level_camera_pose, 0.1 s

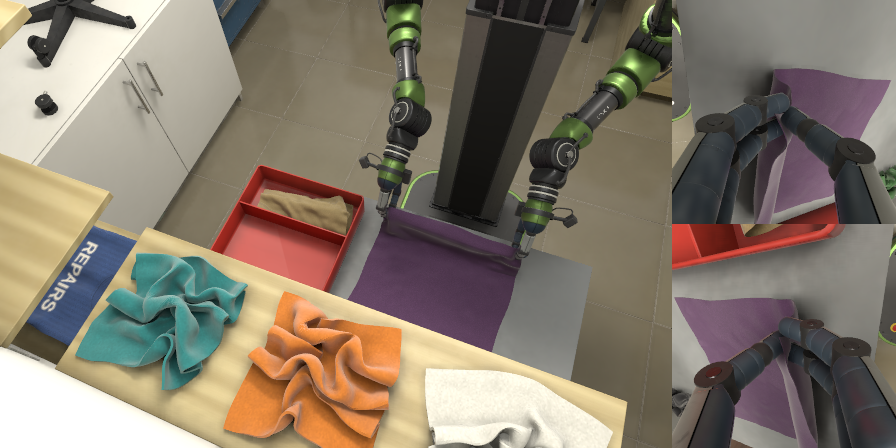R 38 1087 628, -15 92 -35, 42 38 82, 0, tips 0 -4 146, 12 4 148, -12 5 147. L 343 1087 504, -14 92 -35, -29 -38 -88, 0, tips 0 6 146, 12 -4 147, -12 -4 149. Base. Camera 1183, -7 88 48, 100 8 0
R510772407485592465542538582000t500500500i500500500m500500500 L586772376486592465471462412000t500500500i500500500m500500500 B500500500

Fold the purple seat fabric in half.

R508767402487594468544534583000t500511495i500490495m500492496 L584767371487594469472466410000t500489495i500509496m500511495
